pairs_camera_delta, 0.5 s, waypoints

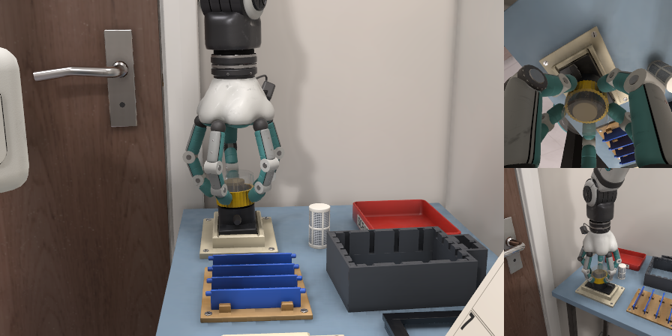R -20 26 864, 2 97 24, 16 23 -96, 51, tips 0 -34 145, 30 -10 146, 19 25 146, -19 29 146, -34 -12 146. Camera 307, -1 -97 -24

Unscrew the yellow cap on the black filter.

position x=-1 y=+0 z=+1 rotation rx=+0.2 ry=+23.1 rz=+5.6 grip=-10 thumb thumb_x=+0 thumb_y=+6 thumb_z=-2 index index_x=-10 index_y=+4 index_z=-4 middle middle_x=-7 middle_y=-8 middle_z=-4 ring ring_x=+6 ring_y=-11 ring_z=-4 little little_x=+14 little_y=+5 little_z=-5
